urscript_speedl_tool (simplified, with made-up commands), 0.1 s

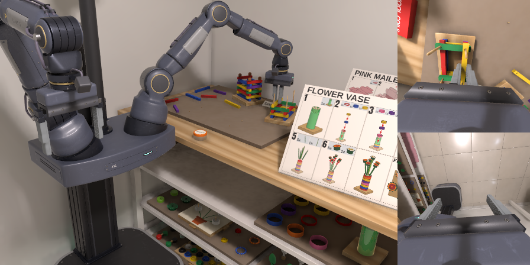R -268 337 746, 0 100 0, -71 0 -70, 110. L 339 508 1549, 0 100 0, -87 0 50, 11. Base. Camera 1426, 0 39 92, 100 0 0

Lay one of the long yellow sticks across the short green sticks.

right: speedl(in_tool([0.000, 0.000, 0.000, 0.00, 0.00, 0.00]), a=5)
right: rq_move(0)
left: speedl(in_tool([0.000, 0.000, 0.000, 0.00, 0.00, 0.00]), a=5)
left: rq_move(190)
set_base([0.000, 0.000, 0.00])
